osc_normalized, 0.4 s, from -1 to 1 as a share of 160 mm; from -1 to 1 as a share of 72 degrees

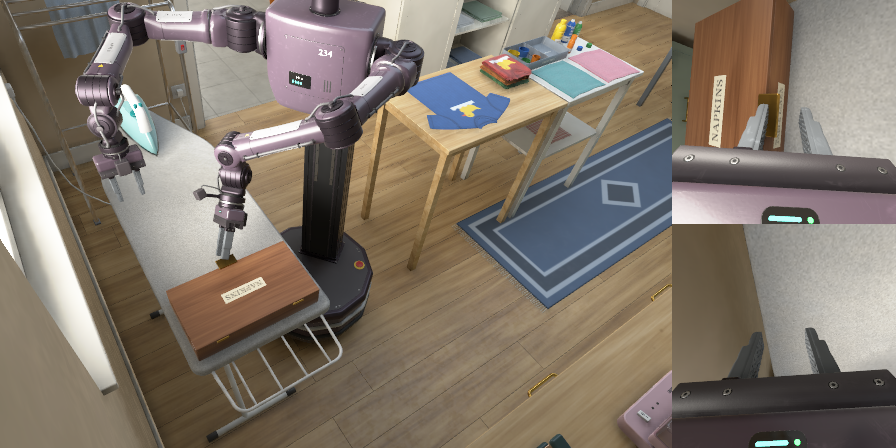R 495 -383 1010, 13 16 -98, -77 63 0, 46. L 548 -97 942, 68 8 -73, -53 -64 -57, 34. Base. Camera 1251 348 1939, -67 -14 -73, -29 95 8

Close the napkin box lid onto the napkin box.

[0.000, 0.000, 0.000, 0.000, 0.000, 0.000, 0.17, -0.030, -0.003, 0.050, 0.000, 0.000, 0.000, 0.39, 0.000, 0.000, 0.000]
